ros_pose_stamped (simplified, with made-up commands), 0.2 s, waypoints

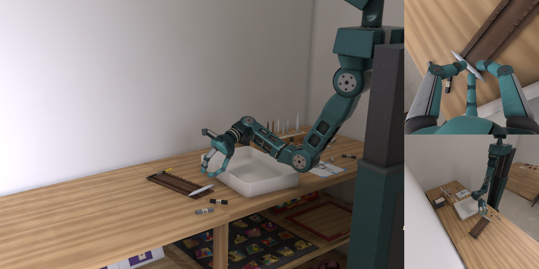R 451 337 85, 11 59 -80, 41 -76 -51, 22, tips 0 -19 153, 17 10 153, -16 9 152. Base. Camera -958 1201 747, 82 -49 -30, -51 -86 0
pose: {position: {x: 0.4513, y: 0.3370, z: 0.0851}, orientation: {x: -0.930, y: -0.185, z: -0.119, w: 0.296}}
gripper: {position: 0.0218}
thumb: {thumb_x: 0.0000, thumb_y: -0.0195, thumb_z: 0.1526}
index: {index_x: 0.0167, index_y: 0.0097, index_z: 0.1527}
middle: {middle_x: -0.0162, middle_y: 0.0094, middle_z: 0.1523}
base: {forward: 0.0000, left: 0.0000, turn_left: 0.000}

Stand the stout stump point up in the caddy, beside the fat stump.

pose: {position: {x: 0.4315, y: 0.3559, z: 0.0651}, orientation: {x: -0.932, y: -0.162, z: -0.070, w: 0.316}}
gripper: {position: 0.0216}
index: {index_x: 0.0171, index_y: 0.0092, index_z: 0.1527}
middle: {middle_x: -0.0162, middle_y: 0.0092, middle_z: 0.1522}
